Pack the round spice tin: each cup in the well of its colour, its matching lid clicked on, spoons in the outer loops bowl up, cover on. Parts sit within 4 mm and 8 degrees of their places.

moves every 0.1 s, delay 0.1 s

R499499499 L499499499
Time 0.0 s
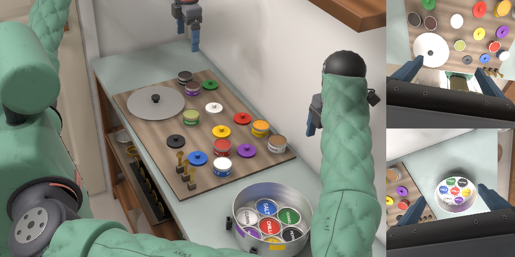C540 R580685449500600500536500407110e545649329 L498674558500600500536500407110e394639626

B497498501
B490493502
B481486504
B472479507
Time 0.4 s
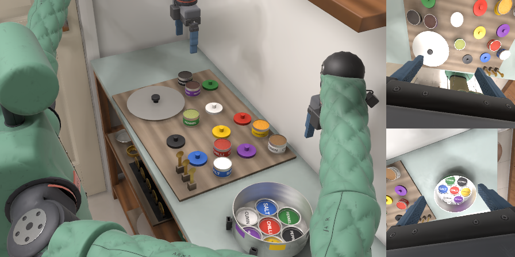C540 R578686447500600499536500407110e544649327 L496675557500600499537500407110e392640624

B464473509
B457468510
B452464511
B449462513
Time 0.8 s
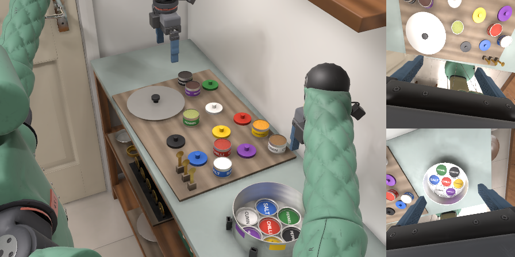C540 R566685434500600500539500408110e536649315 L481674541500600500539500408110e377639608

B448461513
B449462512
B453465511
B457468510
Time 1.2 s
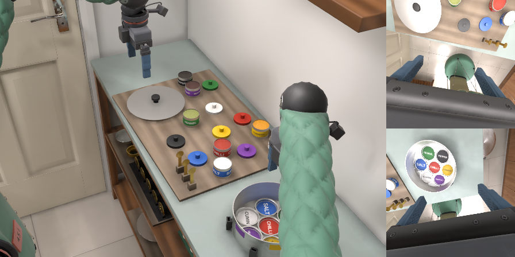C540 R552685417500600500542500409110e527649297 L463674521500600500543500410110e356640584

B463472509
B471478507
B480485505
B489492503
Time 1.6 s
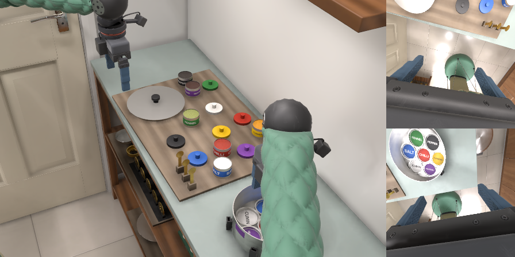C540 R543685405500600500545500411110e520649284 L451674506500600500545500411110e342639566

hold
hold
hold
hold
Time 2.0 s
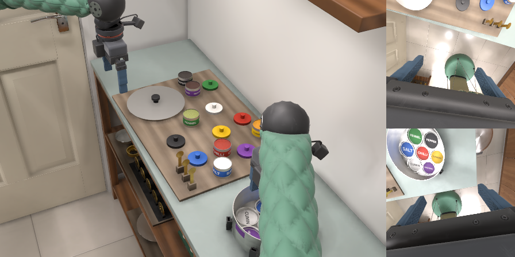C540 R542686405500600500545500411110e519649282 L451675506500600500545500411110e340640562

hold
hold
hold
hold
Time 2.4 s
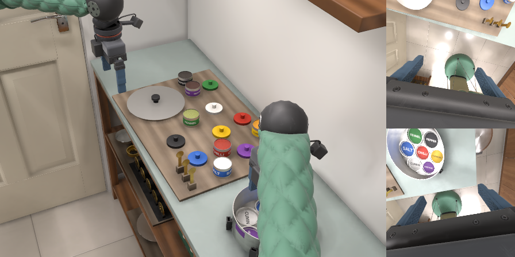C540 R542685404500600500545500411110e519649281 L450674505500600500545500411110e339639563

hold
R497499499 L501499499500500500462
R488498497 L509504499
R478498496 L519511499
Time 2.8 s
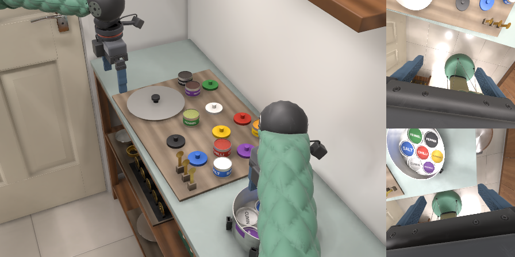C540 R541686404500600500545500411110e519649282 L451674506500600500545500411110e340639563

R467498495 L531518500
R456498494e496497494 L541522501e540495497
R451498493e495495494 L545524500e543495496
R448497493e496495495 L546525500e546498494
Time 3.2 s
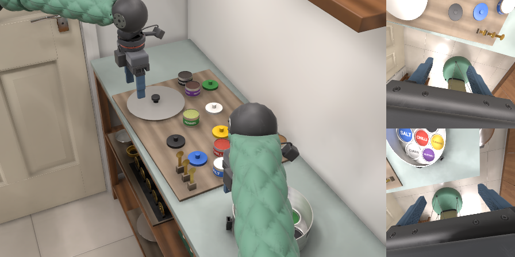C540 R525685402500600500545500411110e517648278 L466683506499600500545500411072e351638562

R448497493e497496497 L546526501e547500494
R447498493e497495498 L548526501e548502493
R448498493e497494499 L547525501e548504492
R446497493e498493501 L548527501e549507490
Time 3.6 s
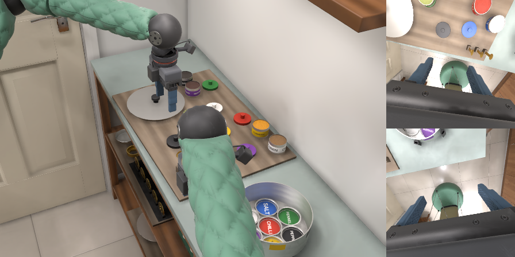C540 R503685400501600500545500411110e515645275 L486695507499600500545500411072e369637559

R447497493e498492503 L547526500e548508490
R448498493e498491505 L546525501e547509489
R448497494e499489507 L546525501e547512487
R447497494e498487509 L546526501e547514486
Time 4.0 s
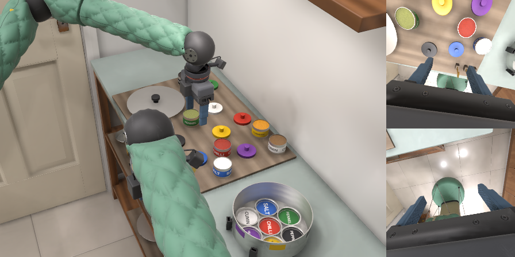C540 R481685397501600500545500411110e513640275 L507707508499600500545500411072e388640555

R447498494e499486511 L542528501
R449497494e499485513 L534527501
R451497494e498484514 L520523501
R455497495e498484514 L508518500
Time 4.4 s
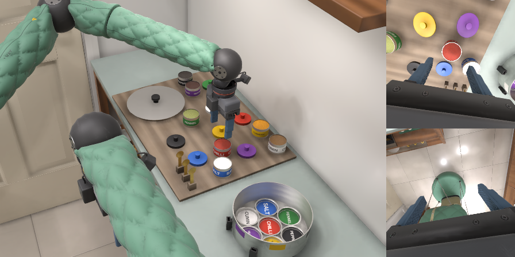C540 R459684394500600500545500411110e511633279 L524720508499600500545500411072e405645550

R465497497e499489512 L501509500
R476498498e500493509 L499502500
R488499499e502500505
hold
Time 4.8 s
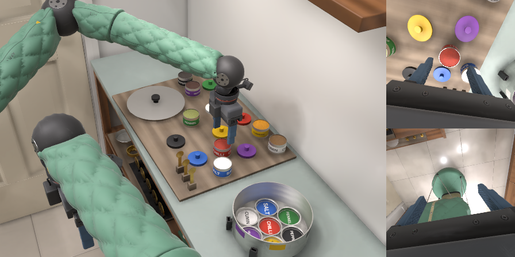C540 R446684392500600500545500411110e508625284 L525724508500600500545500411072e407647549

hold
hold
hold
hold
R498498499 L498497500
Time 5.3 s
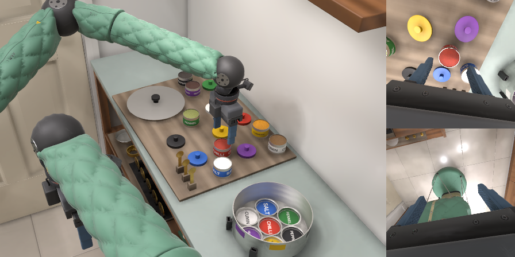C540 R446684392500600500545500411110e508625284 L525724508500600500545500411072e407648549

R497497499 L498497499
L498497499
hold
hold
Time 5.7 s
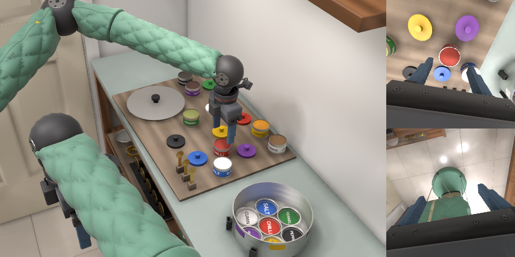C540 R445683392500600500545500411110e508625285 L525723508500600500545500411072e407647549

L499509500
R499499500 L499519501500499499500
L498524502
L498523501500500500500
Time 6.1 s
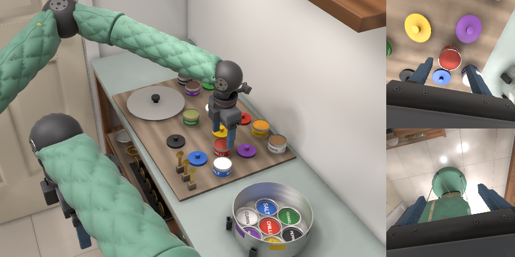C540 R445683392500600500545500411110e508625285 L525729508500600500546500411072e407650550

L499518500e510510498
L499514499
L499507499
hold
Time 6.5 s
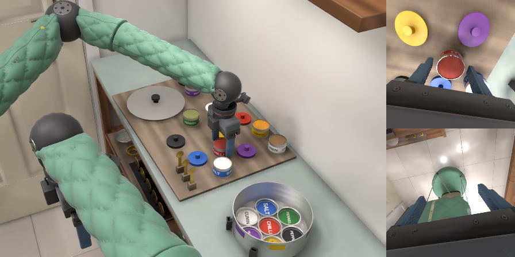C540 R445683392500600500545500411110e508625285 L525737509500600500546500411072e408653551

hold
L499498500500500500460
L499498500500500500460
L499498500500500500460
L499498499500500500460
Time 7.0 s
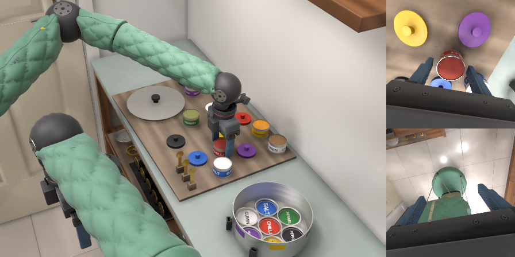C540 R445683392500600500545500411110e508625285 L525737509500600500546500411060e408653551

L499498499500500500460
L499498500500500500490
L499498500500500500490
L499498500500500500490
hold
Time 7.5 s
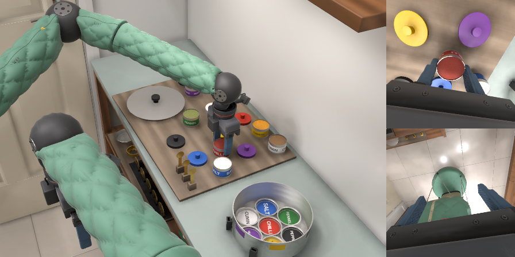C540 R445683392500600500545500411110e508625285 L525737509500600500546500411053e408653551

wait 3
L499488499
L500475499
L500462498e503487494
L500456495e503483492
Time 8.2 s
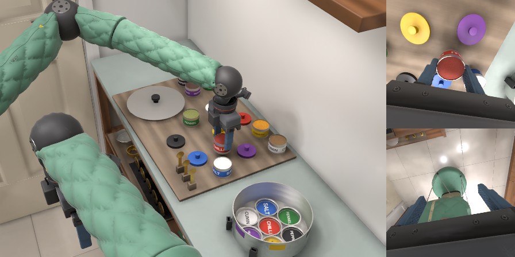C540 R445683392500600500545500411110e508625285 L525730509500600500546500411053e408652551

L505453484e509483488
L510460472e519486483
L515474461e528490478
L518489454e533495476
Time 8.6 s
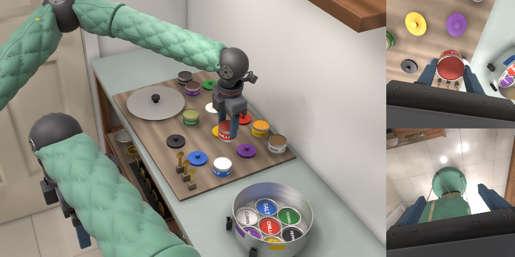C540 R445683392500600500545500411110e508625285 L528713500500600500546500411053e409643546

L519496451e534498475
L518497451e535499473
L517499451500501499500e535501472
L518498451e535503471
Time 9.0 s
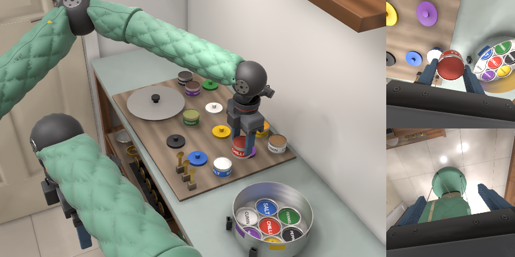C540 R445683392500600500545500411110e508625285 L537712479500600500545500411053e422640536

L518498451e536504469
L518499451e535504467
L518499451e534505466
L517499453e533506465
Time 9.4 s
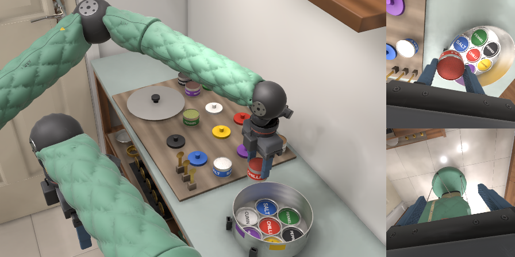C540 R445683392500600500545500411110e508625285 L545712457500600500545500411053e436639523

L516502457e531508467
L513506464500501500500e527511471
L508511477e520513481
L503514491e511513492
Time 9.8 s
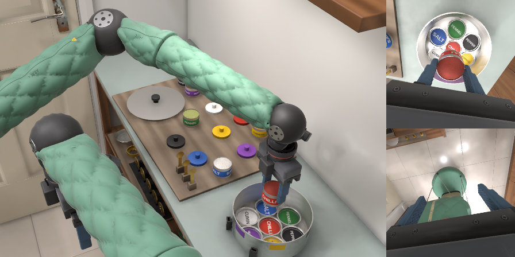C540 R445683392500600500545500411110e508624285 L553714439499600500544501410053e447639509

L499509499
hold
hold
hold
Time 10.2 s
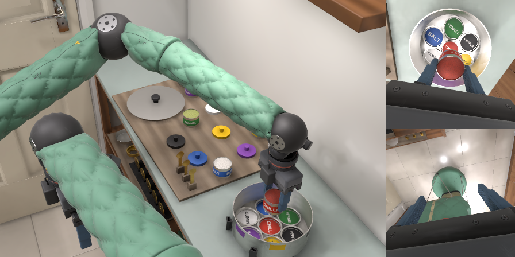C540 R445683392500600500545500411110e508624285 L553718439500600500544500410053e449642508

L499509500
L499522501
L498532501
L497532501e508520500
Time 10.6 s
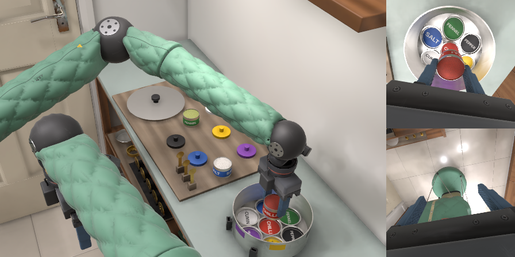C540 R445683392500600500545500411110e508624285 L553725438500600500544500410053e450644508

L497527501500500499500e508516498
L498518500e507514498
L498513500e507514498
L499511500e507513497
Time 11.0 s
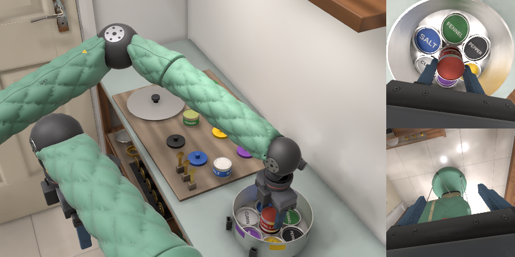C540 R445683392500600500545500411110e508624285 L553736438500600500544500410053e451649509

L499506501e506510497
hold
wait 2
L499498500500500500510
L499498500500500500508
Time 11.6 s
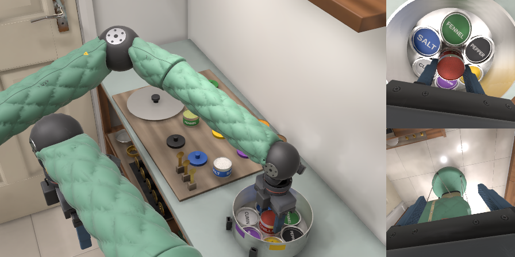C540 R445683392500600500545500411110e508624285 L553739439500600500544500410053e452651509

hold
hold
L499492500
L499482501
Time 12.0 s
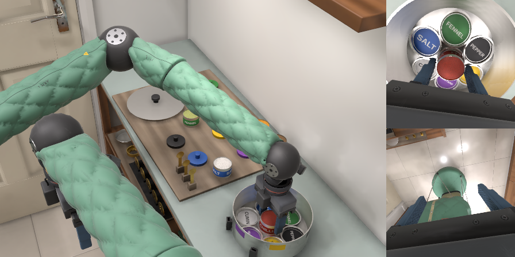C540 R445683392500600500545500411110e508624285 L553739439500600500544500410061e452651509

L498469502
L497457503e496485497
L492457511e490484504
L483465526e482488517
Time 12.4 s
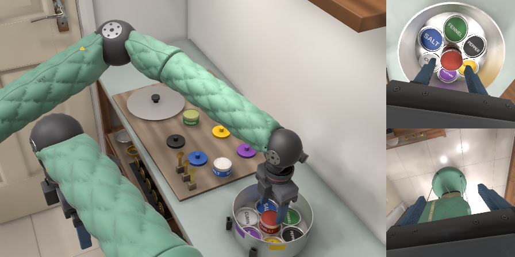C540 R445683392500600500545500411110e508624285 L552727439500600500544500410061e450645510

L476479539500500500511e476495528
L474491545e474500532
L472498548e473504533
L472499547e472505531
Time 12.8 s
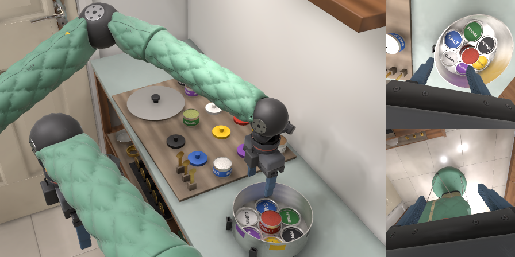C540 R445683392500600500545500411110e508624285 L544717454501600500544500410072e438640521

L472498547e470505531
L472498546e471506529
L473501545e472508527
L475505541e474510524
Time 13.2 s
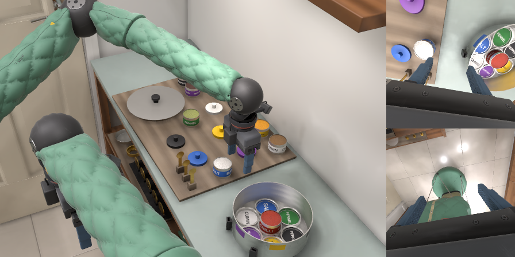C540 R445683392500600500545500411110e508624285 L532717474501600501544500410072e423640536

L482509531e483511517
L490514516e495512509
L496513505e504511502
Le505507500
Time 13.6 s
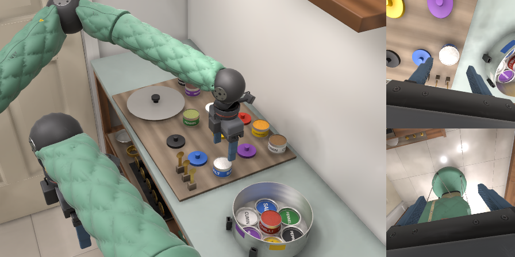C540 R445683392500600500545500411110e508625285 L524721487501600500544500410072e413643544

L499500499
hold
hold
hold
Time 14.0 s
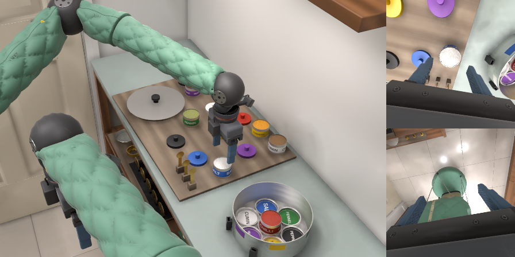C540 R445683392500600500545500411110e508625285 L524723488500600500544500410072e413644544

hold
L500499500
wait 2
L499498500
hold
L499500500
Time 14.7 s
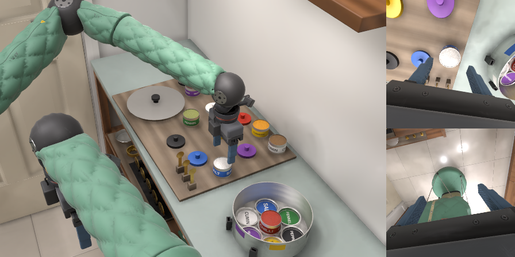C540 R445683392500600500545500411110e508625285 L524723488500600501544500410072e413644544

L499509501
L498518501499500500500
L498522501e508513500
L499522500
